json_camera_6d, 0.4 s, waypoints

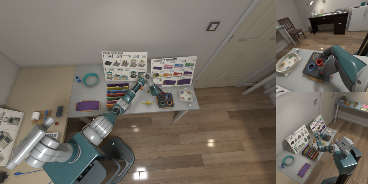R 221 13 1181, 71 28 65, 6 89 -46, 18, tips 15 29 124, 24 63 126, 6 62 125, -10 43 56, -22 41 51. Base. Camera 1151, 1 -45 -89
{"arm": {"position": [0.221, 0.013, 1.181], "rotation": [0.705, -0.364, -0.608, 0.065, 0.888, -0.456], "gripper": 0.018, "thumb": [0.015, 0.029, 0.124], "index": [0.024, 0.063, 0.126], "middle": [0.006, 0.062, 0.125], "ring": [-0.010, 0.043, 0.056], "little": [-0.022, 0.041, 0.051]}, "base": [0.000, 0.000, 0.000]}

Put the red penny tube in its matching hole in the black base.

{"arm": {"position": [0.221, 0.015, 1.185], "rotation": [0.690, -0.367, -0.624, 0.065, 0.890, -0.451], "gripper": 0.004, "thumb": [0.015, 0.042, 0.121], "index": [0.023, 0.056, 0.123], "middle": [0.005, 0.057, 0.123], "ring": [-0.010, 0.043, 0.055], "little": [-0.021, 0.041, 0.051]}, "base": [0.000, 0.000, 0.000]}
